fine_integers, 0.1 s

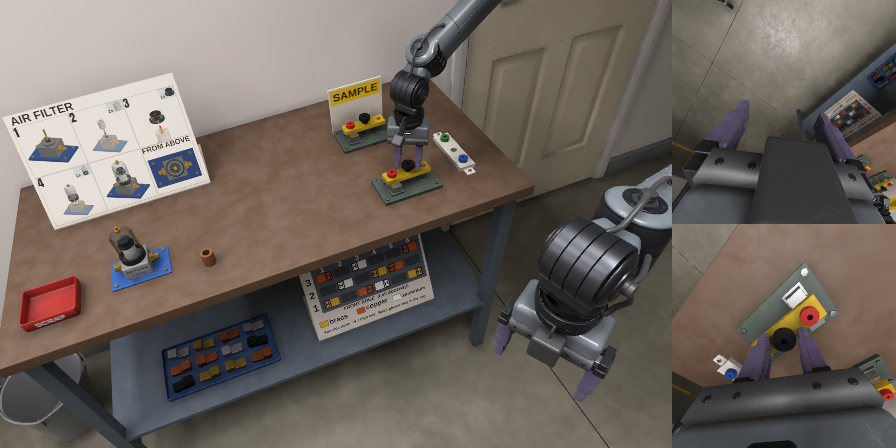R 43 -356 75, 0 -1 -100, 48 -88 1, 39. L 483 141 282, 0 0 -100, 0 -100 0, 94. Base. Camera 839 173 882, -48 -49 -73, -63 77 -10
4304,-35592,7547,30387,7754,-9,3885,48295,14050,28233,31416,-2,-1,9400,0,0,0

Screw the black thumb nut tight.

4441,-35619,7548,29386,10952,0,4386,48297,14052,28242,31416,-1,0,9400,-2,-11,0
